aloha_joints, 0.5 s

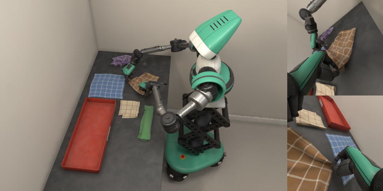R joints 54 39 -51 88 66 -61 -13, 568 -125 881, 0 0 -100, 68 74 0, 0, tips 16 40 123, 17 55 124, 7 45 63, -11 43 56, -22 42 51. L joints 72 48 -85 122 52 -50 17, 422 17 903, 14 1 -99, -49 87 -6, 0, tips 15 -37 124, 16 -53 126, 7 -45 65, -11 -42 58, -22 -41 52. Torso joints 276. Base. Camera 272 1253 2229, 9 -67 -74, -99 -13 0
[1.260, 0.843, -1.481, 2.129, 0.913, -0.873, 0.301, 0.00, 0.015, -0.037, 0.124, 0.016, -0.053, 0.126, 0.007, -0.045, 0.065, -0.011, -0.042, 0.058, -0.022, -0.041, 0.052, 0.937, 0.676, -0.895, 1.535, 1.155, -1.063, -0.221, 0.00, 0.016, 0.040, 0.123, 0.017, 0.055, 0.124, 0.007, 0.045, 0.063, -0.011, 0.043, 0.056, -0.022, 0.042, 0.051, 0.276, 0.000, 0.000, 0.000]

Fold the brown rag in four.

[1.381, 0.818, -1.432, 2.012, 1.209, -0.880, -0.032, 0.00, 0.016, -0.043, 0.123, 0.017, -0.046, 0.123, 0.007, -0.045, 0.065, -0.011, -0.042, 0.058, -0.021, -0.041, 0.052, 0.904, 0.784, -0.816, 1.669, 1.093, -1.061, 0.041, 0.00, 0.017, 0.050, 0.120, 0.018, 0.044, 0.120, 0.007, 0.045, 0.064, -0.011, 0.043, 0.056, -0.021, 0.042, 0.052, 0.276, 0.000, 0.000, 0.000]
